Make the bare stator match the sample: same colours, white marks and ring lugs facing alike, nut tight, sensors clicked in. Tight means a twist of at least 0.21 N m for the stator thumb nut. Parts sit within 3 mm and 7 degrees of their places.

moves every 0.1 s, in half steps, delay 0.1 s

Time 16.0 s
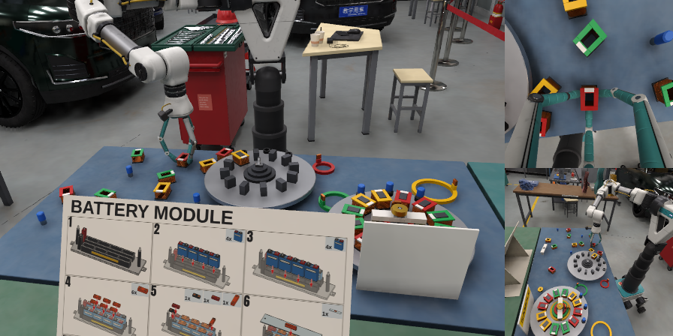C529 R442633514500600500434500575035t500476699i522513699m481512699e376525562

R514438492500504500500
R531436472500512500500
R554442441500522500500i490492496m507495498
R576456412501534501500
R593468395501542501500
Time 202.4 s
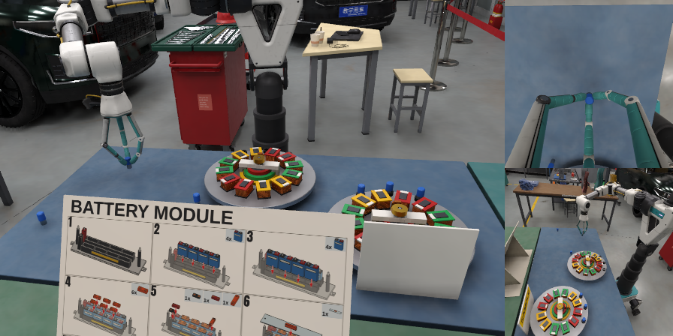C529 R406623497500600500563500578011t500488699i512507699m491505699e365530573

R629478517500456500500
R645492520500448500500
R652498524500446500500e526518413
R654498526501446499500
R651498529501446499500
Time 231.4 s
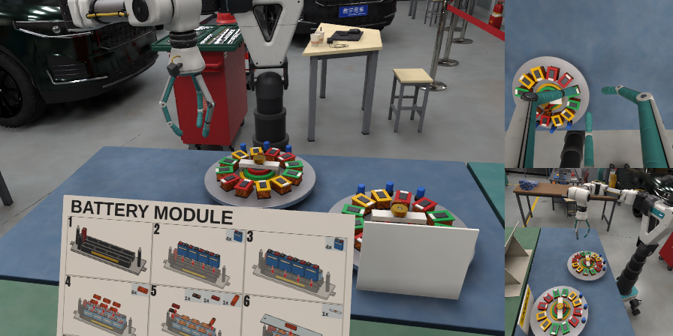C529 R460593474500600499424501565059t500464700i531518700m469518700e388527525

hold
hold
R503496503
hold
hold
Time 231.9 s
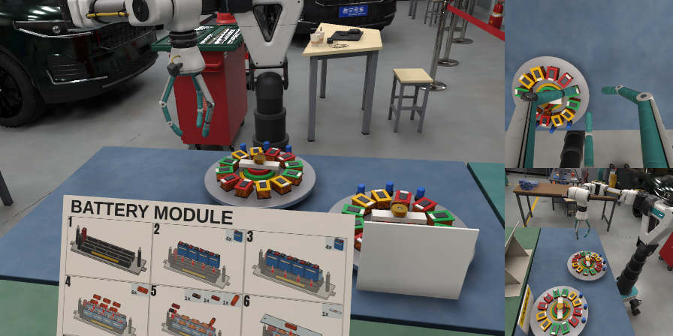C529 R460593474500600499424500565059t500464700i531518700m469518700e388526525

done
